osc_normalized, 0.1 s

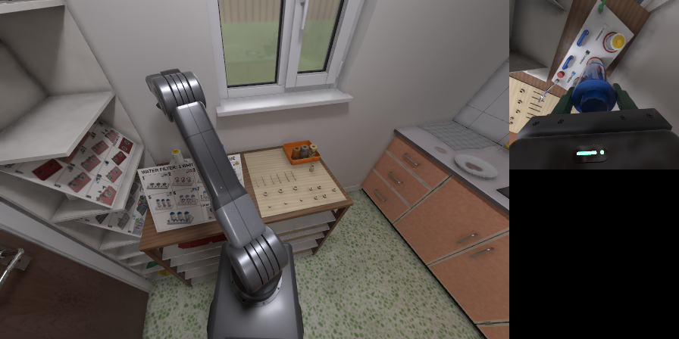R 660 347 292, 0 -1 -100, 67 74 -1, 70. Base. Camera -87 4 777, 69 2 -72, 2 -100 0

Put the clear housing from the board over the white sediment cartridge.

[-0.008, 0.145, -0.009, 0.008, -0.011, 0.042, -0.09, 0.000, 0.000, 0.000]
